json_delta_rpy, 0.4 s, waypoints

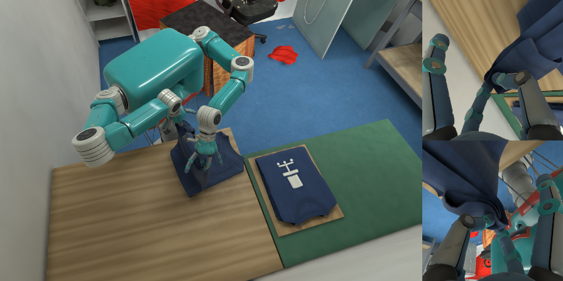R 244 -96 266, -17 24 -95, -91 33 25, 0, tips 0 -5 121, 75 0 122, 0 7 125, -76 0 122. L 483 -186 266, 30 -47 -83, -85 26 -45, 0, tips 0 8 120, 75 0 122, 0 -4 124, -75 0 122. Base. Camera 760 -451 1132, -34 37 -86, 74 67 0

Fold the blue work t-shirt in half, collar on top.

{"right": {"position": {"x": -6.3, "y": -15.0, "z": -5.2}, "rotation": {"roll": -0.1, "pitch": 0.1, "yaw": 0.0}, "thumb": {"thumb_x": 0.0, "thumb_y": 28.5, "thumb_z": -25.0}, "index": {"index_x": -0.1, "index_y": 0.0, "index_z": 0.1}, "middle": {"middle_x": 0.0, "middle_y": -42.3, "middle_z": -48.8}, "ring": {"ring_x": 0.3, "ring_y": 0.0, "ring_z": 0.2}}, "left": {"position": {"x": -5.3, "y": -15.1, "z": -5.2}, "rotation": {"roll": -0.2, "pitch": -0.1, "yaw": 0.0}, "thumb": {"thumb_x": 0.0, "thumb_y": -26.4, "thumb_z": -21.3}, "index": {"index_x": 0.1, "index_y": 0.0, "index_z": -0.1}, "middle": {"middle_x": 0.0, "middle_y": 40.8, "middle_z": -48.9}, "ring": {"ring_x": -0.3, "ring_y": 0.0, "ring_z": -0.4}}}
